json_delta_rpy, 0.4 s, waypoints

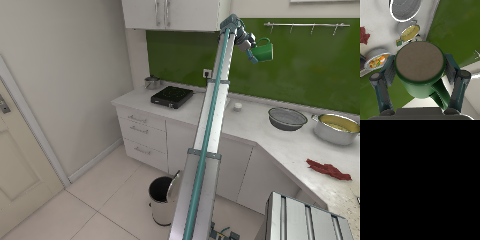R 76 -920 1329, -58 -52 -63, 17 -83 54, 76. Base. Head -62 32. Camera -3 91 1503, 40 -75 -53, -88 -47 0

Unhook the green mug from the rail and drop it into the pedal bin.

{"arm": {"position": {"x": 90.0, "y": 51.2, "z": -127.7}, "rotation": {"roll": 10.6, "pitch": 1.3, "yaw": 1.9}, "grip": 0.69}, "base": {"forward": 0.0, "left": -0.1, "turn_left": 0.0}, "head": {"pan": 0.1, "tilt": 0.1}}
